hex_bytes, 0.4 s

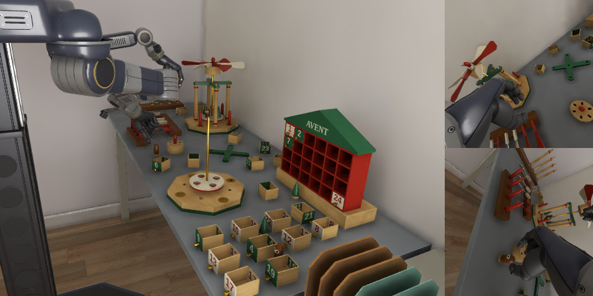R -276 493 1332, 42 90 -3, 6 1 100, 23, tips 15 20 124, 15 73 126, 6 43 75, -10 40 66, -22 39 59. L -207 315 1514, 0 100 0, -90 0 -43, 26, tips 15 -26 125, 24 -67 125, 7 -67 125, -10 -40 66, -21 -39 59. Base. Camera 568, 1 37 93, 100 -4 0

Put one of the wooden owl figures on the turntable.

7F17FA86A7F6805824C878058227FB8017E4800800800800800800800800800800805806801800800800BB5800800800800800800800800800800800800800800800800800800
